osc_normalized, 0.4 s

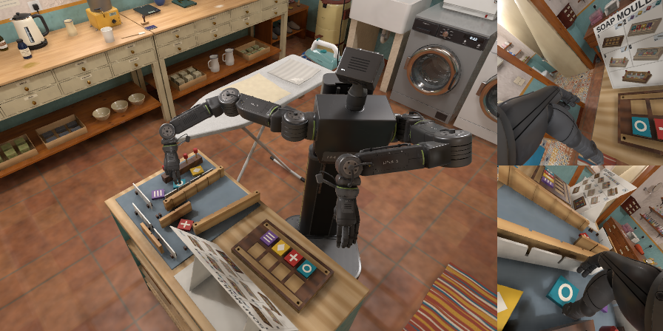R 98 -698 893, 0 0 -100, 98 21 0, 56, tips 13 5 104, 20 74 106, 5 74 105, -9 34 55, -18 33 50. L 489 -91 1092, 0 0 -100, -100 0 0, 81, tips 13 10 103, 18 -89 104, 3 -90 105, -11 -90 102, -24 -88 86. Base. Camera 1090 -303 1936, -72 -6 -70, -7 100 -2

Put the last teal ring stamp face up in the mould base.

[0.002, 0.003, -0.059, 0.002, 0.002, 0.013, -0.40, 0.000, 0.000, 0.000, 0.000, 0.000, 0.000, 0.000, 0.000, 0.000, 0.000, 0.000, 0.000, 0.000, 0.000, 0.000, 0.000, 0.000, 0.000, 0.000, 0.000, 0.000, -1.00, 0.000, 0.000, 0.000, 0.000, 0.000, 0.000, 0.000, 0.000, 0.000, 0.000, 0.000, 0.000, 0.000, 0.000, 0.000, 0.000, 0.000, 0.000]
